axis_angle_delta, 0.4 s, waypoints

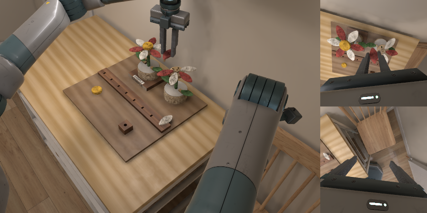R 681 29 277, 0 0 -100, 0 -100 0, 128. L 597 588 223, -1 -1 -100, 85 -52 0, 30. Base. Camera 495 -268 862, 6 67 -74, 100 -8 0

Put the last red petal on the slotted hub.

right position: 0.0 0.0 0.1; rotation: 0.97 -0.22 0.03 0.1
left position: 5.3 2.0 -3.7; rotation: 0.08 -0.07 0.99 9.4; gripper: 2.0
base: 0.0 0.0 0.0
